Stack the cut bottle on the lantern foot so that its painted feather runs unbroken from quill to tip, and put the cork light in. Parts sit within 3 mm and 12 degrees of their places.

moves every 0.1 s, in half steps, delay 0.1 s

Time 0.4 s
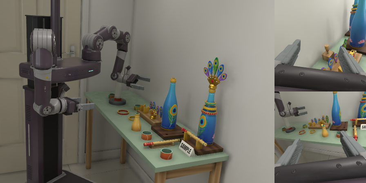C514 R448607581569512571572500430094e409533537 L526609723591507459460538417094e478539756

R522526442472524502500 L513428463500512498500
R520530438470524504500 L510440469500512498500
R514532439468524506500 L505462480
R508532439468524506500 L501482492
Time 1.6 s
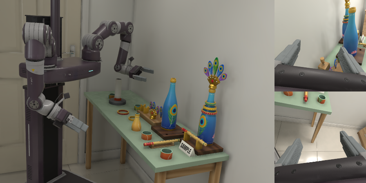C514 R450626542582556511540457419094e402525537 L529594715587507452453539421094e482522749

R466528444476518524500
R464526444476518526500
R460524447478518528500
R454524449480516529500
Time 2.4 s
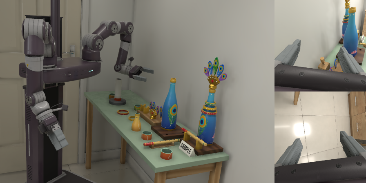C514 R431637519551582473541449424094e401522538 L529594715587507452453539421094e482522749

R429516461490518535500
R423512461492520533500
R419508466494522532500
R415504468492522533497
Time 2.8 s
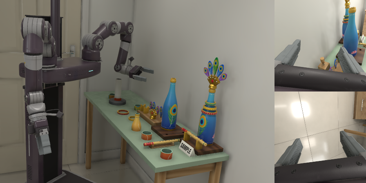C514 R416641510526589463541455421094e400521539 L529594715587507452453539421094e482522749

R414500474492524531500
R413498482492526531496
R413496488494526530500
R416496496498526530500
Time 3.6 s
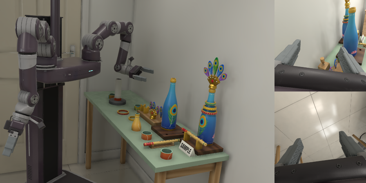C514 R380640508474589462526468409090e395521538 L529594715587507452453539421094e482522750

R451510544519528515500
R469516546522530504500
R495522540518526493500
R518526529511522479500
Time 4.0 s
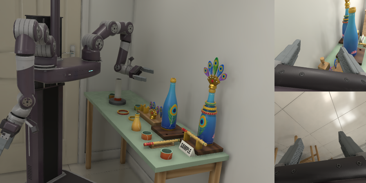C514 R372644517463591484505484401087e394523536 L529594715587507452453539421094e482522750

R533526516502516470500
R542522503495512464497
R548516497495510464500
R548512495496508466500e485506511 Le500500502
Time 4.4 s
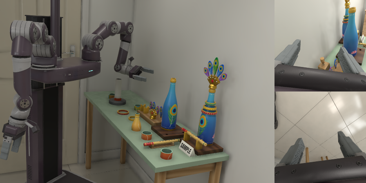C514 R380649519481597486492484402084e391524536 L529594715587507452453539421094e482522749

R540510495496506472500
R520504499497504484500
hold
hold
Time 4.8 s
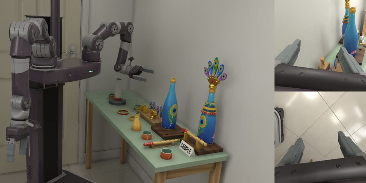C514 R386651518496599484486483402084e389526539 L529594715587507452453539421094e482522750

hold
R500500500
hold
hold
R514500497499502492500
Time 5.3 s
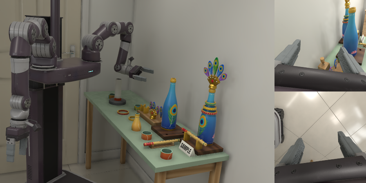C514 R386651518496599483486483402084e389526540 L529594715587507452453539421094e482522750

R536504493496504476500
R551504490494506466500
R564504491495508458500e488508473
R562500494495508460500e487514487
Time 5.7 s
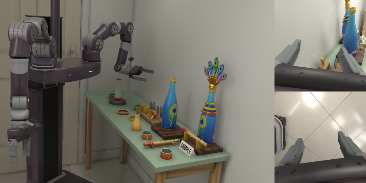C514 R393651516509598480481482403084e388527539 L529594715587507452453538420094e482522750

R557494490495506460500e488514495
R557490490495506460500
R556486492495506460500
R554484492495504460500e488526531
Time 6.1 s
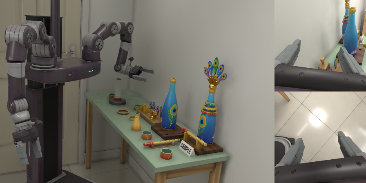C514 R407650514538589476471487405084e385531537 L529594715587507452453539421094e482522750

R551480490495504460500e487524519
R548476495497504460500
R544476493497506460500
R534488494497508464500e484532477
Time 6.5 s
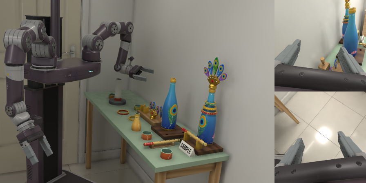C514 R417646513558577472465492406084e383534538 L529593715587507452453539421094e482522750

R518500493498510472500e483538481
R506506496499508480500e485534487
Re492520495
R500500500e498506498
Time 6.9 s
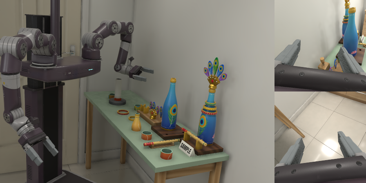C514 R421646511571563468459500409084e381541533 L529594715587507452453539421094e483523750

Re500502500
Re500500500
Re500500500
Re500502500
Re500500502
Re500500502
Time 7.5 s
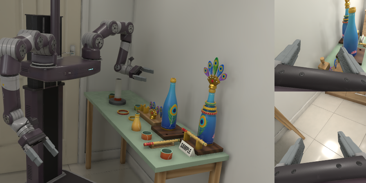C514 R421646511571562467459500409084e380541533 L529594715587507452453539421094e483523750

Re500500500
Re500500500
Re500500500
Re500500500
Re500500500
Re500500502
Re500500502
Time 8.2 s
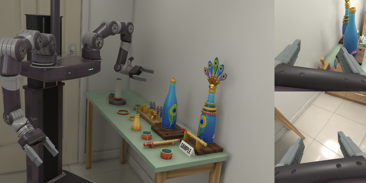C514 R421646511571562467459500409084e380541533 L529594715587507452453539421094e483522750

B500499502
B500498509
B500495519
B500492528
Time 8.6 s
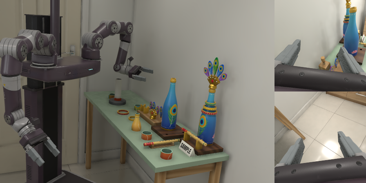C514 R424646511572562469460499408084e382541533 L527594717588507453455539420094e482522751

B501490537
B501487546
B501485554
B501483561
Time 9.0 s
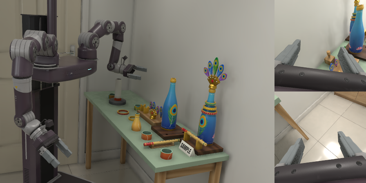C514 R440646511575562478472499404084e394541528 L517594728593507465465538415094e469522756

B501482567
B501481573
B502479576
B502478579
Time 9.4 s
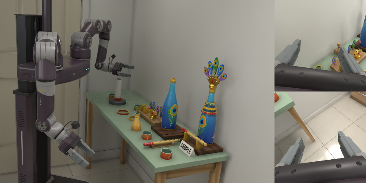C514 R466646516578562494493499400084e417541522 L497594744599507485483539409094e445522761

B502478580
B502478580
B502479578
B502480576
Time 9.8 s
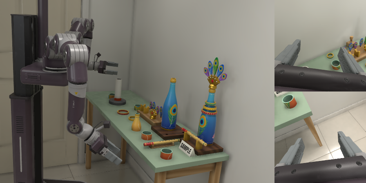C514 R495646527577562513517500401084e446541522 L470594756599507509506539408094e416522760

B502480573
B501481568
B501483562
B501485555
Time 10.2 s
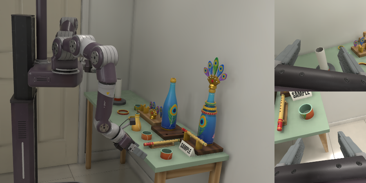C514 R518646543573562529538500407084e472541528 L444594761595507530525539411094e390522753

B501487547
B501490539
B500492529
B500495520
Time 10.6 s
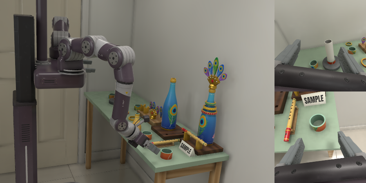C514 R531646556568562539550500413084e488541535 L428594762590507543537539416094e373522746

B500497510
hold
hold
R504498500500502500500
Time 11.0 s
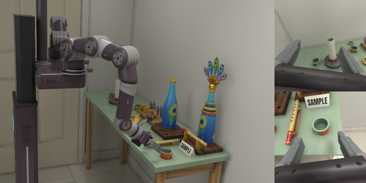C514 R533646558567562541552500415084e492541537 L424594761589507545540539417094e369522743

R522492494496508498500
R543486487492516497500
R561482484490526495500
R569480483487532493500
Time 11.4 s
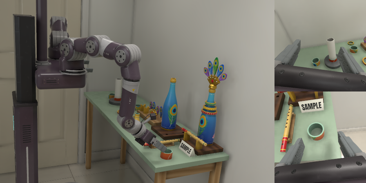C514 R539644556571563532544495411084e494540539 L424594761589507545539539417094e369522743

R569478483487534491500
R563476485487534491500
R557476488489534493500
R552476492489534493500
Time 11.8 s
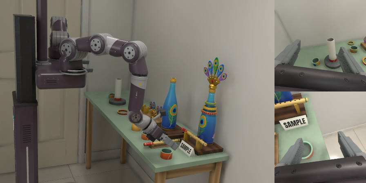C514 R554639553580560508521486403084e500537550 L425594762589507545539539417094e369522744

R544474495491536491500
R536476499493536490500
R528478502493536492500
R521480507495536492500
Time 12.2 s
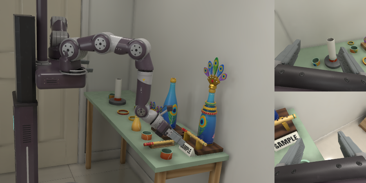C514 R563634553582554484494480402084e505535563 L425594762589507545539539417094e369522744

R513484511497536492500
R505488516499536492500
R495492520501536492500
R486496523504536494500
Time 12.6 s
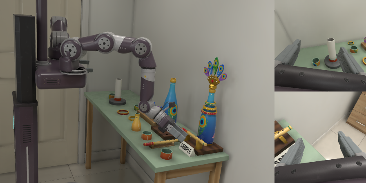C514 R566631556577549460464481408084e508535581 L425594762589507545539539417094e369522744

R478502528506536496500
R470508532506536496500
R461514537508536495500
R455520541512536497500
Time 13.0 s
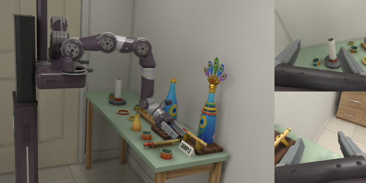C514 R561633563568549445444487418084e509536592 L425594762589507545539539417094e369522744

R451526546514534499500
R445530548514534499500
R437536551514532501500e474520560 Le500500502
R436540553516530503500e466520553 Le500500504
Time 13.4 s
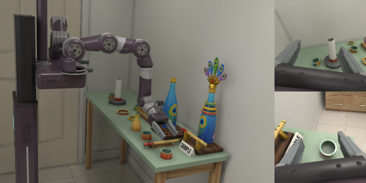C514 R550639573554554435425495434084e506539606 L425594762589507545539539417094e369522743

R441538548516526503500e469520542 Le500500504
R455534537514520503500e478516532 Le500500504
R473522520508512503500
hold
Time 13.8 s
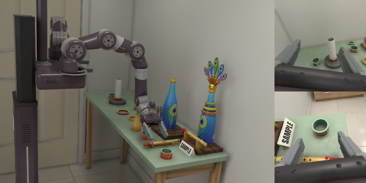C514 R539646583542562433415500447084e500543616 L424594762589507545539539417094e369522744

R498500498
hold
hold
hold
hold
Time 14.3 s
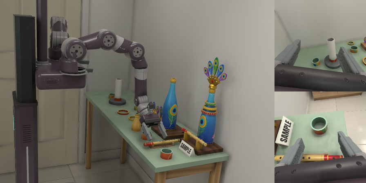C514 R538647583541562433414500448084e500544616 L424594762589507545539538417094e369523744

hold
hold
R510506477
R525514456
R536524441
